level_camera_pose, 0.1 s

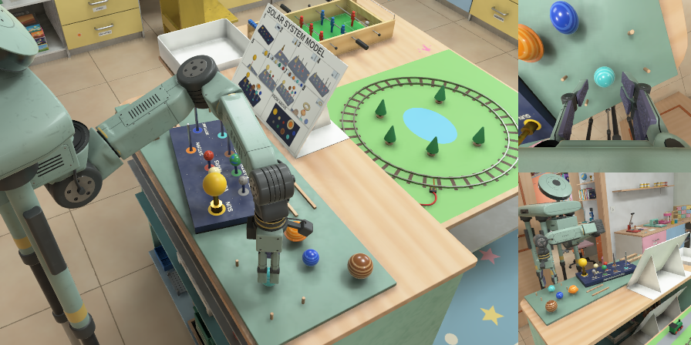R 19 944 704, 0 100 0, -6 0 -100, 54. Base. Camera 1029, 0 69 73, 100 0 0
R505736426500600500494500400054 B500500500

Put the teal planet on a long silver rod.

R505738426500600500494500400054
